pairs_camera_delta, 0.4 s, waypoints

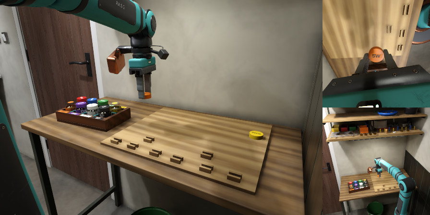R -57 -50 722, 4 95 31, -36 30 -88, 41. Camera 331, -2 -95 -31

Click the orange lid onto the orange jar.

position x=-143 y=-18 z=+69 rotation rx=+0.3 ry=-0.3 rz=+0.5 grip=-10
